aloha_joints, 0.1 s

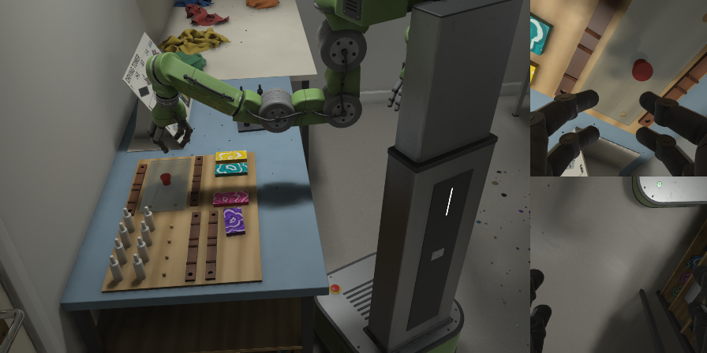R joints 24 -39 62 95 106 163 -7, 338 -310 23, 0 0 -100, 0 100 0, 126, tips 18 -74 147, 18 74 147, -18 74 147, -18 -74 147. L joints 64 -2 77 47 127 154 -27, 333 600 145, 22 2 -97, -10 99 0, 35, tips 18 25 146, 18 -26 147, -18 -26 146, -18 25 146. Torso joints 669. Base. Camera -884 898 887, 73 -36 -58, -47 -88 -5
[1.113, -0.041, 1.348, 0.828, 2.221, 2.681, -0.470, 0.28, 0.018, 0.025, 0.146, 0.018, -0.026, 0.147, -0.018, -0.026, 0.146, -0.018, 0.025, 0.146, 0.417, -0.674, 1.078, 1.653, 1.858, 2.850, -0.131, 1.00, 0.018, -0.074, 0.147, 0.018, 0.074, 0.147, -0.018, 0.074, 0.147, -0.018, -0.074, 0.147, 0.669, 0.000, 0.000, 0.000]

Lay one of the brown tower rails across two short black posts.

[1.228, -0.027, 1.411, 0.674, 2.192, 2.656, -0.745, 0.28, 0.018, 0.025, 0.147, 0.018, -0.025, 0.147, -0.018, -0.026, 0.146, -0.018, 0.025, 0.147, 0.416, -0.674, 1.078, 1.653, 1.857, 2.850, -0.130, 1.00, 0.018, -0.074, 0.147, 0.018, 0.074, 0.147, -0.018, 0.074, 0.147, -0.018, -0.074, 0.147, 0.669, 0.000, 0.000, 0.000]
